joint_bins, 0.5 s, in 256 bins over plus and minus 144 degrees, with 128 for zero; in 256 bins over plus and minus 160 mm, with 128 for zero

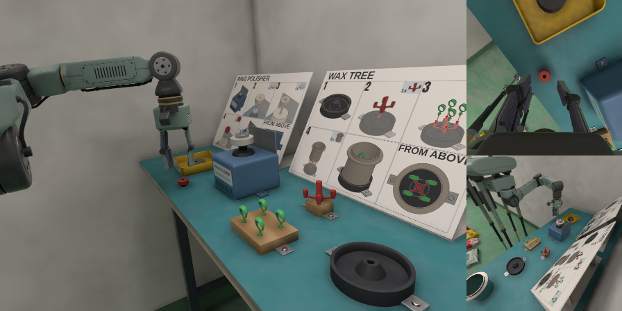R joints -82 105 82 118 72 91 95, 613 149 75, -1 0 -100, 74 -67 0, 48. Torso joints 592. Camera 267 -550 305, 58 76 -29, 77 -62 -10

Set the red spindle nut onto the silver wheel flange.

128 127 130 129 130 127 127 103 128
